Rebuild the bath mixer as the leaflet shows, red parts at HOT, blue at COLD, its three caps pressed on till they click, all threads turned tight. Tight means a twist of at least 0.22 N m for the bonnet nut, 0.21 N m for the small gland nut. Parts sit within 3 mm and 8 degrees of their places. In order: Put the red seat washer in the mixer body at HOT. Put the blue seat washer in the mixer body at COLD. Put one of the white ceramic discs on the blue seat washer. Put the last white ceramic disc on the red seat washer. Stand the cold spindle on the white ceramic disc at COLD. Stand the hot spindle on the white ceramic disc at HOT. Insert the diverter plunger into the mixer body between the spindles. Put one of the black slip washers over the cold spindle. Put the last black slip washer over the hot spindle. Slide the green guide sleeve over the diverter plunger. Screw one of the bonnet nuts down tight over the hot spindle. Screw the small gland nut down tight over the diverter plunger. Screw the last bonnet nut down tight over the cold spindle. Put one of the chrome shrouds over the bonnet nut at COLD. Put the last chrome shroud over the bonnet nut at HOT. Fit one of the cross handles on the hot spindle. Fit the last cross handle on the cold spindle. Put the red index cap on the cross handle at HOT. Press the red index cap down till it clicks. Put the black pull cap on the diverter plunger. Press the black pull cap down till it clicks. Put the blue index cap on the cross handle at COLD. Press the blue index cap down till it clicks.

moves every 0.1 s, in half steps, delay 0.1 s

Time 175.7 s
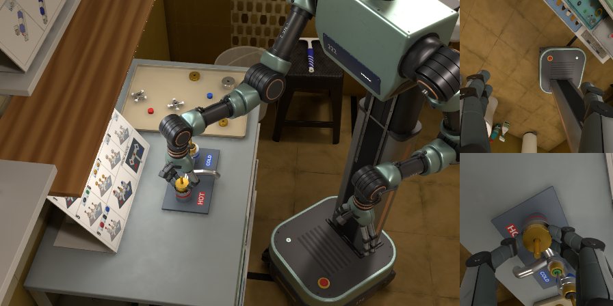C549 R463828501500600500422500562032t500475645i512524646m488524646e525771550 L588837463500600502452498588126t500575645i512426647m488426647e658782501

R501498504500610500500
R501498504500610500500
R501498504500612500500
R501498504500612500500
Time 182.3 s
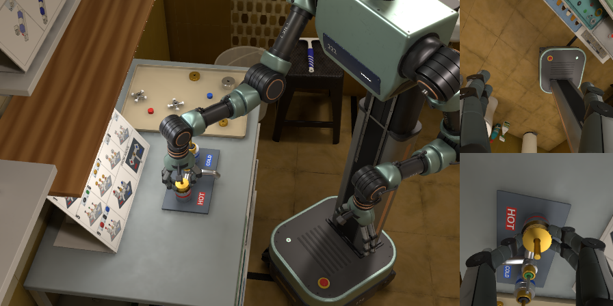C549 R463828501500600500400500499032t500475645i512523646m488524646e525771550 L588837463500600502452498588126t500575645i512426647m488426647e658782501

R501498502500598500500
R501496504500576500500
R501496504500558500500
R501498504500548500500
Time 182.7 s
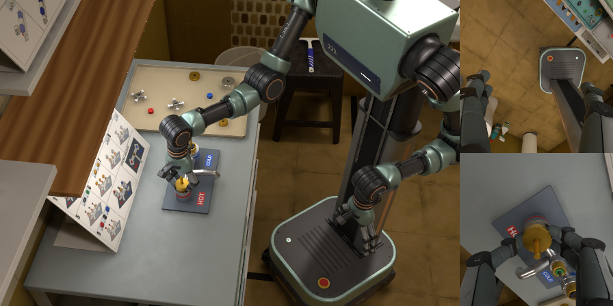C549 R463828501501600500422500562032t500475645i512523646m488524646e525771550 L588837463500600502452498588126t500575645i512426647m488426647e658782501

R501496504500546500500
R501496504500544500500
R501498504500544500500
R501496504501544502500
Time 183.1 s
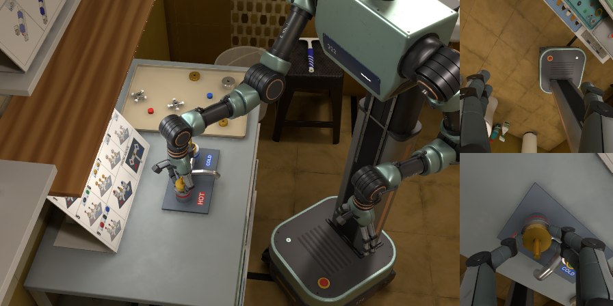C549 R463829501501600500452500588032t500475645i512523646m488524646e525771550 L588837463500600502452498588126t500575645i512426647m488426647e658782501

R501496504501542502500
R501496504500532500500
R501496504500520500500
R501496504500516500500
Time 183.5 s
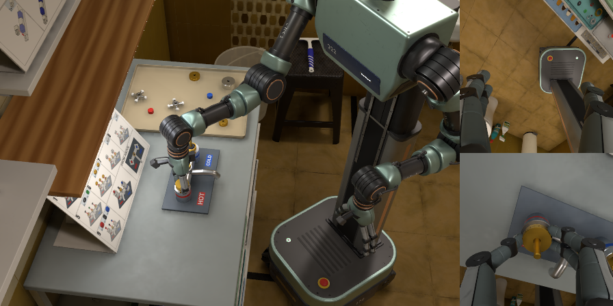C549 R462829501500600500474500597032t500475645i512523646m488524646e525771550 L588837463500600502452498588126t500575645i512426647m488426647e658782501

R501496504500516500500
R501496504500516500500
R501498504500496500500
hold
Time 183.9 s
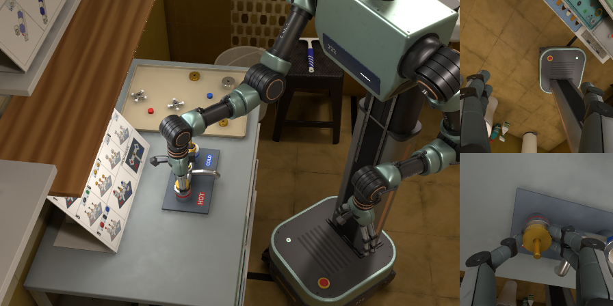C549 R462829501500600500485500599032t500475645i512523646m488524646e525771550 L588837463500600502452498588126t500575645i512426647m488426647e658782501

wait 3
Rt500516495i500488497m500489497
Rt500505499i500497499m500497499
Rt500499500i500501500m500501500
Rt500498500i500502500m500502500
Rt500497500i500503500m500503500
